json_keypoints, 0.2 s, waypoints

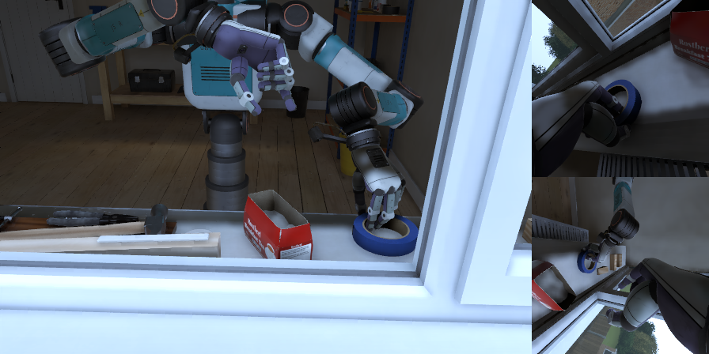R 626 141 248, 63 32 -71, -45 89 0, 24, tips 15 18 122, 15 77 123, 6 36 87, -9 32 78, -18 32 70. L 566 327 16, 0 0 -100, -90 -45 0, 14, tips 15 -33 122, 23 -62 123, 6 -62 123, -8 -31 76, -18 -32 69. Camera 1270 138 419, -91 -1 -41, -2 100 2
{"right": {"points": [550.7, 103.0, 333.0, 636.1, 121.2, 247.9, 616.5, 160.5, 247.9], "thumb": [14.9, 17.6, 122.1], "index": [15.1, 77.1, 123.2], "middle": [6.3, 36.1, 87.1], "ring": [-8.8, 31.6, 78.5], "little": [-17.9, 31.8, 70.5]}, "left": {"points": [566.4, 327.2, 135.8, 550.7, 319.3, 15.9, 581.5, 334.6, 15.8], "thumb": [15.2, -32.6, 122.0], "index": [23.3, -62.2, 122.8], "middle": [6.1, -61.6, 123.0], "ring": [-8.4, -30.8, 76.4], "little": [-18.1, -31.8, 69.0]}}

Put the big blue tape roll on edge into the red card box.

{"right": {"points": [550.6, 103.5, 332.7, 636.5, 121.1, 247.7, 616.9, 160.7, 247.7], "thumb": [15.0, 17.1, 121.7], "index": [14.9, 77.3, 123.1], "middle": [6.5, 36.5, 86.4], "ring": [-8.8, 31.0, 77.3], "little": [-18.1, 32.2, 70.5]}, "left": {"points": [566.5, 326.4, 156.8, 556.8, 321.4, 36.8, 575.9, 330.9, 36.8], "thumb": [18.2, -55.6, 112.0], "index": [22.0, -50.1, 119.7], "middle": [6.0, -49.6, 117.8], "ring": [-8.3, -29.4, 71.3], "little": [-16.0, -30.8, 62.6]}}
